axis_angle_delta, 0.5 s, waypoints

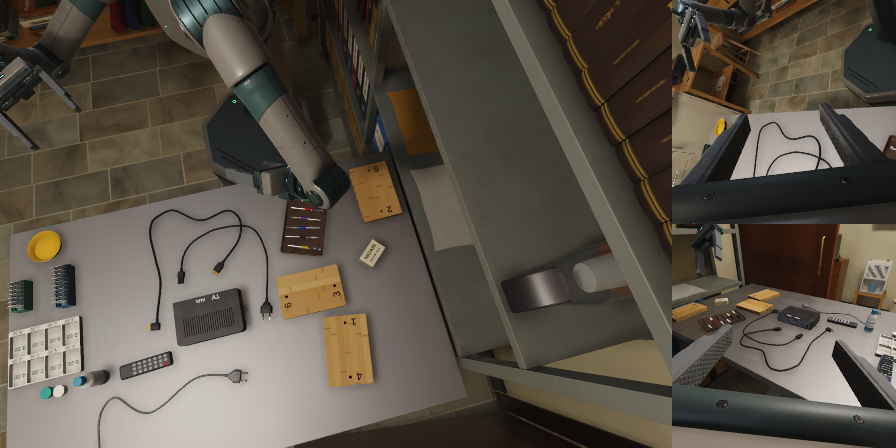R 570 -35 269, 25 94 -23, 95 -28 -13, 128. L 432 464 280, 1 -82 -57, -74 37 -56, 89. Base. Camera 652 823 1053, -25 -14 -96, -49 87 0

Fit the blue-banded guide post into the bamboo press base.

right position: 0.0 -0.1 0.0; rotation: -0.79 0.53 0.31 0.2
left position: -0.1 1.2 -4.3; rotation: 0.34 -0.16 -0.93 25.6; gripper: 7.9
base: 0.0 0.0 0.0
